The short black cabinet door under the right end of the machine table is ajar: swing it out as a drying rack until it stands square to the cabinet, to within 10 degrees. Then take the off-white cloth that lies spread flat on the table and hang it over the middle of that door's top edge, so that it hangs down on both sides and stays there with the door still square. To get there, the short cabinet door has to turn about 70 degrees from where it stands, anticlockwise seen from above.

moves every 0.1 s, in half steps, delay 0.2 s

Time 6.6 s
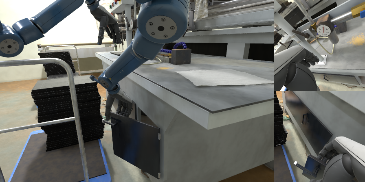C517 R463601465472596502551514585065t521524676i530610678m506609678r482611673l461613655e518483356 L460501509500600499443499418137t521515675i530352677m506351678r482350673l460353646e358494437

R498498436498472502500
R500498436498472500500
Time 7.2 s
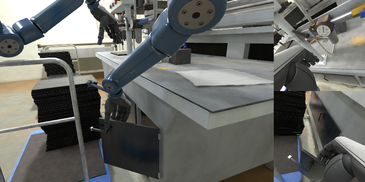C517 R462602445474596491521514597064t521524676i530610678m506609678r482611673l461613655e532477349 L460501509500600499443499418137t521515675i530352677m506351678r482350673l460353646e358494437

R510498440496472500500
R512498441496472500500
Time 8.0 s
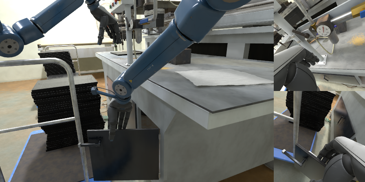C517 R468602420483597480480516597064t521524676i530610678m506609678r482611673l461613655e546468342 L460501509500600499443499418137t521515675i530352677m506351678r482350673l460353646e358495437

R519500445498474498500e518472503
R521500451498478496500i500498500
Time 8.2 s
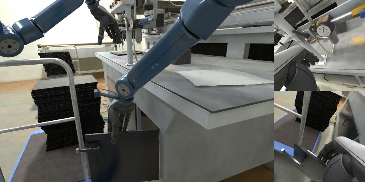C517 R470602414486597479470516594064t521524676i530610678m506609678r482611673l461613655e549466340 L460501509500600499443499418137t521515675i530352677m506351678r482350673l460353646e358495437

R517500457500480498500i500498501
R514498467500484498500
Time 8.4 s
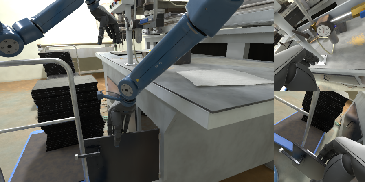C517 R472602408489597478462517591064t521524676i530609678m506609678r482611673l461613655e551463339 L460501509500600499443499418137t521515675i530352677m506351678r482350673l460353646e358495437

R510498475498490498500
R505498486498494500500
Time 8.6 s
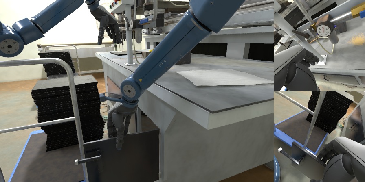C517 R474602405491597478457516589064t521524676i530609679m506609678r482611673l461613655e552461339 L460501509499600499443499418137t521515675i530352677m506351678r482350673l460353646e358495437

R500498494498498500500
hold
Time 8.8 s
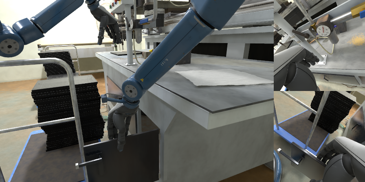C517 R475602403492597477455517588064t521524676i530608679m506609678r482611673l461613655e553459340 L460501509499600499443499418137t521515675i530352677m506351678r482350673l460353646e358495438

Ri500500499
hold
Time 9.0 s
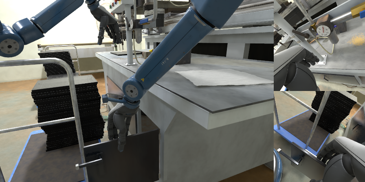C517 R475602403492597477455517588064t521524676i530608679m506609678r482611673l461613655e552459341 L460501509499600499443499418137t521515675i530352677m506351678r482350673l460353646e358495438

hold
Ri500501500
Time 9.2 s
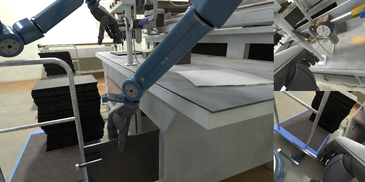C517 R475602403492597477455518588064t521524676i530608678m506609678r482611673l461613655e552459341 L460501509499600499443499418137t521515675i530352677m506351678r482350673l460353646e358495438

R496500500
hold
R498498498
hold
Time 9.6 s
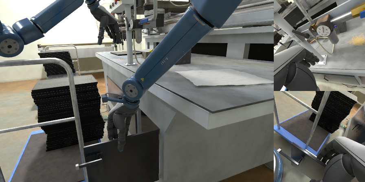C517 R475602403492597477455518588064t521524676i530609678m506609678r482611673l461613655e552459341 L460501509499600499443499418137t521515675i530352677m506351678r482350673l460353646e358495437

hold
R496476504
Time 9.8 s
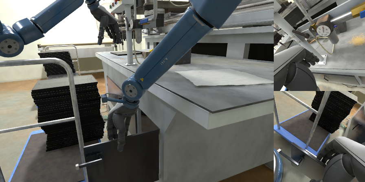C517 R475602403493597477455518588064t521524676i530609678m506609678r482611673l461613655e552459341 L460501509499600499443499418137t521515675i530352677m506351678r482350673l460353646e358495438

R495452512
R497424512500504500500
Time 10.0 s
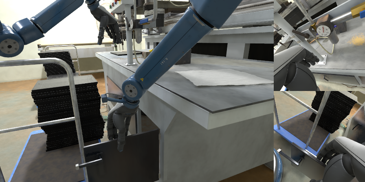C517 R474600403492597477455518588064t521524676i530609678m506609678r482611673l461613655e553458341 L460501509499600499443499418137t521515675i530352677m506351678r482350673l460353646e358495438

R502408504498510498500
R510394497498518498500
